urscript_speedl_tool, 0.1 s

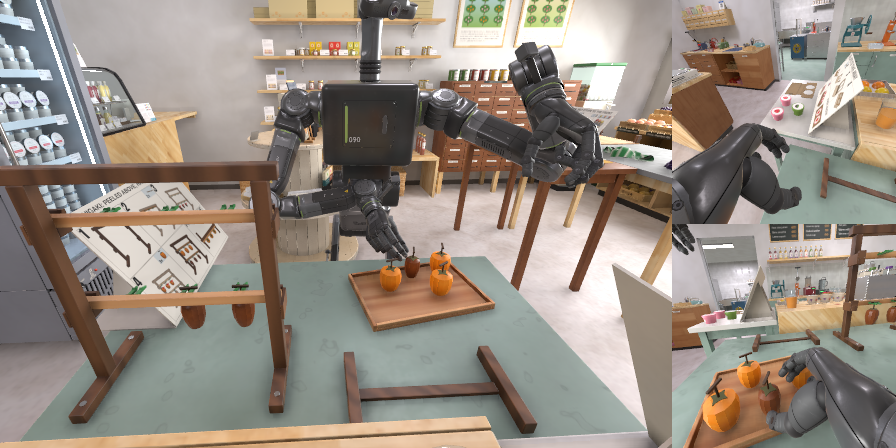R 175 418 713, 59 68 -43, -36 -26 -90, 51, tips 15 14 125, 23 80 125, 6 80 126, -10 40 66, -22 40 59. L 366 150 516, -38 86 -33, -65 0 76, 51, tips 15 -14 125, 24 -80 125, 6 -80 126, -10 -40 66, -21 -39 59. Base. Camera 491, 0 43 90, 100 1 0

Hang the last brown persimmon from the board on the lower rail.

speedl(in_tool([0.001, 0.001, 0.093, 0.00, 0.00, 0.00]), a=5) # right
rq_move(120) # right
set_thumb([0.000, 0.000, 0.000]) # right
set_index([0.000, 0.000, 0.000]) # right
set_middle([0.000, 0.000, 0.000]) # right
set_ring([0.000, 0.000, 0.000]) # right
set_little([0.000, 0.000, 0.000]) # right
speedl(in_tool([0.004, 0.001, 0.003, 0.00, 0.00, 0.00]), a=5) # left
rq_move(118) # left
set_thumb([0.000, 0.000, 0.000]) # left
set_index([0.000, 0.000, 0.000]) # left
set_middle([0.000, 0.000, 0.000]) # left
set_ring([0.000, 0.000, 0.000]) # left
set_little([0.000, 0.000, 0.000]) # left
set_base([0.000, 0.000, 0.00])
